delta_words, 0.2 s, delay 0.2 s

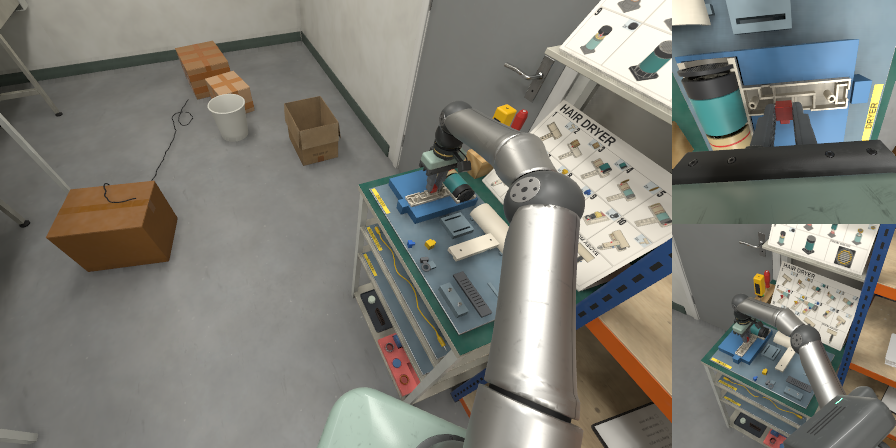R 289 651 662, 0 100 0, -94 0 -35, 19. Camera 1545, 0 78 62, 100 0 0

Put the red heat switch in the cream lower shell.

R down 9 tipaway 0 close 5
